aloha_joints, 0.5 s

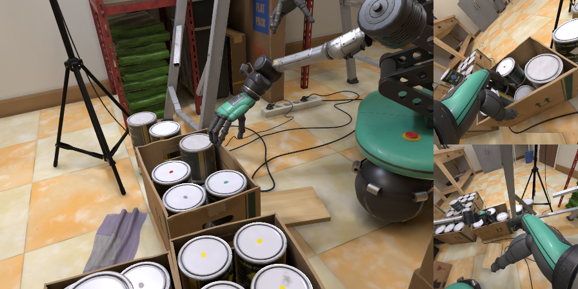R joints 27 34 -25 120 63 -55 26, 465 -12 542, -33 68 -65, 93 37 -8, 96, tips 15 -12 123, 21 106 124, 4 106 125, -13 107 122, -28 104 102. L joints 36 35 -37 79 -14 -60 94, 568 344 301, 8 8 -99, -69 -72 -11, 64, tips 15 -7 124, 21 -86 125, 4 -88 125, -12 -88 122, -27 -91 108. Torso joints 15. Camera 235 1125 791, 37 -77 -52, -92 -39 -8
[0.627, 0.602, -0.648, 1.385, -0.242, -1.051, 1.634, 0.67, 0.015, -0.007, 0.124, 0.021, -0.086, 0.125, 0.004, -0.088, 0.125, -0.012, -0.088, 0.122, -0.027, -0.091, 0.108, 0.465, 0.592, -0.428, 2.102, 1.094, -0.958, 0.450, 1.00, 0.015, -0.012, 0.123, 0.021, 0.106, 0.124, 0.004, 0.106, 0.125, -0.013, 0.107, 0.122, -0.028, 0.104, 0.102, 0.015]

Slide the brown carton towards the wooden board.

[0.678, 0.492, -0.673, 1.136, -0.342, -0.915, 1.706, 0.35, 0.015, -0.021, 0.124, 0.021, -0.070, 0.126, 0.004, -0.071, 0.125, -0.012, -0.071, 0.122, -0.027, -0.076, 0.109, 0.465, 0.592, -0.428, 2.101, 1.095, -0.958, 0.450, 1.00, 0.015, -0.012, 0.123, 0.021, 0.106, 0.124, 0.004, 0.106, 0.125, -0.013, 0.107, 0.122, -0.028, 0.104, 0.102, 0.015]
